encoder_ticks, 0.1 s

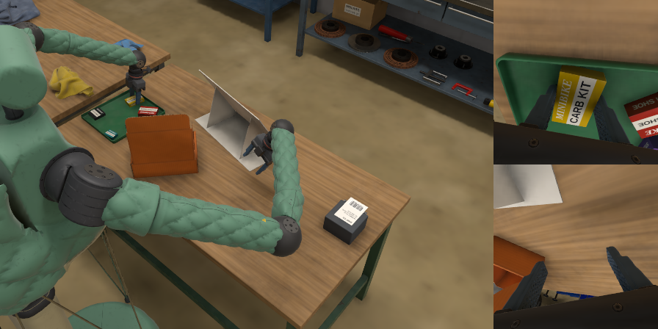R joints 55 41 -66 88 94 -84 47, 777 -172 895, -29 42 -86, -19 -91 -38, 80. L joints 80 54 -115 69 97 -69 3, 795 596 801, -21 4 -98, -19 -98 0, 48. Torso joints 801. Base. Camera -254 -1037 2251, 53 46 -71, 66 -75 1
2671,2510,1297,3046,3119,1088,2585,80,2962,2662,745,2837,3155,1259,2087,48,801,0,0,2048

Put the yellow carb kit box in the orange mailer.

2671,2511,1297,3047,3119,1088,2586,80,2983,2676,745,2863,3148,1241,2101,38,801,0,0,2048
